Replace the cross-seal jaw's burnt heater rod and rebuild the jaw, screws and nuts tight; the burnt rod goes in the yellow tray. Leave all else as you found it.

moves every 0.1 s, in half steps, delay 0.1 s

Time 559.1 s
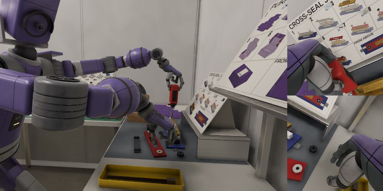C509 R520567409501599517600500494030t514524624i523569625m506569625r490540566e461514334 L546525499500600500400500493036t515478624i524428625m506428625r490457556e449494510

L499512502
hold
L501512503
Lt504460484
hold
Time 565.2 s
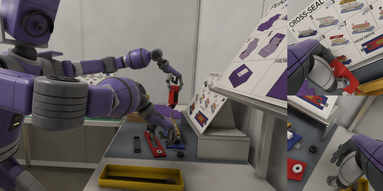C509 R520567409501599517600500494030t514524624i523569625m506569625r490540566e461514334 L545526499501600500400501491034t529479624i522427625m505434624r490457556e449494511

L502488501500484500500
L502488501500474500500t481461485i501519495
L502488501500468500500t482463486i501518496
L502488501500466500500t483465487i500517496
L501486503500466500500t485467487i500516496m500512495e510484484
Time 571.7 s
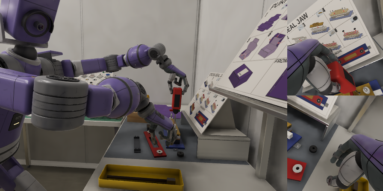C509 R519567409501599517600500494030t514524624i523569625m506569625r490540566e461514334 L543525464502600500400502492035t507478623i526430625m506427625r490457556e456492502

L501516503
hold
hold
hold
hold
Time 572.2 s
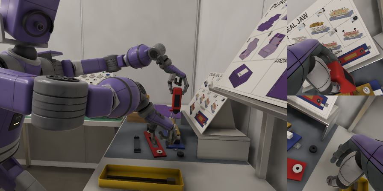C509 R519567409501599517600500494030t514524624i523569625m506569625r490540566e461514334 L543525464502600500400502492035t507478623i526430625m506427625r490457556e456492502

hold
L499514502
hold
hold
hold
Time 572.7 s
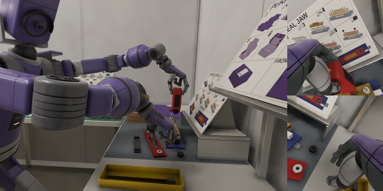C509 R519567409501599517600500494030t514524624i523569625m506569625r490540566e461514334 L543526464501600500400501492035t507478623i526430625m506427625r490457556e456492502

hold
hold
hold
hold
hold
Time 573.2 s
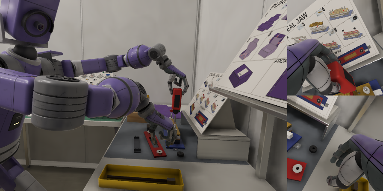C509 R520567409501599517600500494030t514524624i523569625m506569625r490540566e461514334 L543526464501600500400501492035t507478623i526430625m506427625r490457556e456492502

hold
hold
Lt509462486m499520493
Lt505460484i497519494
Lt501456482i497521494
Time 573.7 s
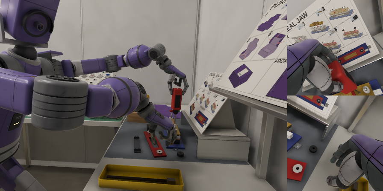C509 R519567409501599517600500494030t514524624i523569625m506569625r490540566e461514334 L543526464501600500400501492036t515479624i525428625m505429625r490457556e456492502

Lt496455480i497523493
Lt491454480i498524493m501514495
Lt487453480m501512496
Lt487454480
Lt486455481i499523494m501512496
Lt486457482i500522494m501511496
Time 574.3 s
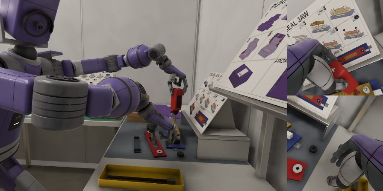C509 R519567409501599517600500494030t514524624i523569625m506569625r490540566e461514334 L543526464501600500401501490035t523480624i523427625m505433624r490457556e456492502

Lt485459483i500521494m501510496
Lt485460484i500520494
Lt485461485i499519495m501509497
Lt485462485i499518495m501509497
Lt485461485i499519495
hold
Lt486458483i499521495m500511497
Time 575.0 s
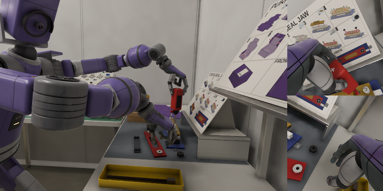C509 R519567409501599517600500494030t514524624i523569625m506569625r490540566e461514334 L543526464501600500401501490036t522480624i524426625m506431625r490457556e456492502

Lt487457482i499522494m500512496
L501500503501502503500
L501492503501498503500
L504490501500486500500
L503488503501474498500t487459483i498521495m501512496
L503488503498468499500t488460484i498520495
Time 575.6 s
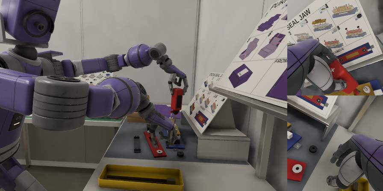C509 R520567409501599517600500494030t514524624i523569625m506569625r490540566e461514334 L543526464500600500402500483036t520479624i525427625m506431625r490457556e457491501

L504488501498466499500t489462485i498519495e512486479
L504486501500466500500t491464486i498517495m500514495e510480476
L501484503500466500500t493467487i498515496m499514495
L501482503500470500500t494469489i498513497m499514496
L499476502500478500500t510470491i496515497m498517494
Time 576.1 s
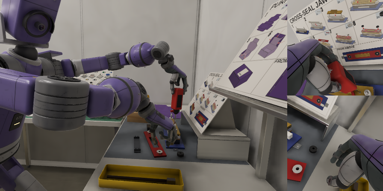C509 R520567409501599516600500494030t514524624i523569625m506569625r490540566e461514334 L544525465500600500413500451035t507478623i526429625m508427626r490457556e460489495

L495458502500488500500i496514497
L489446507500492500500t514473493i496512497m498517494
L480452527501488503500t509473492m498515494
L467450548501482503500t505471491i497514496
L444466563500476500500t503467489i498517495m499516494
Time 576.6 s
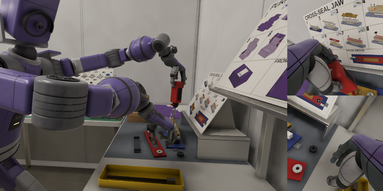C509 R520567409501599517600500494030t514524624i523569625m506569625r490540566e461514334 L543516467501600500421501439036t511479624i524428626m507427626r490457556e461484493

L429484573500474500500t503462486i498520494m500519493
L420496578499472502500t504458483i498522493m500521492e448502567
L418500578499472502500e444502563
L419500576501472503500t507459484i497520494e444508559
L418500578501472503500t509462486i496517495m498521492e443510555
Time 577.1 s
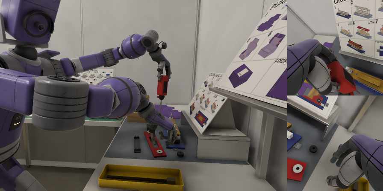C509 R520567409501599517600500494030t514524624i523569625m506569625r490540566e461514334 L526511486501600500437500422034t504477623i525430625m508427626r490457556e449484508

L421500576499472502500t510464488i497515496m498520493e443514550
L420502578499472502500t511467489i497513496m498518493e439514547
L420500578501472503500t510469491m498517494
L424500580501472503500t509471492i498512497m498516495e438514538
L430502586499470502500i498512497e436504533
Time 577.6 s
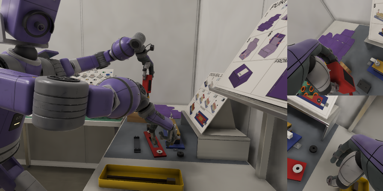C509 R520567409501599517600500494030t514524624i523569625m506569625r490540566e461514334 L506511506501600500458500409034t503478623i525430625m508427626r490457556e434487521

L441506592499470502500e440504528
L456510597499472502500e455512520
L469514603501470503500t508469491e463518517
L481518605502470501500t508468490i498513496m499517494e480516510
L489518606502472501500t508467489i498514496e490512505
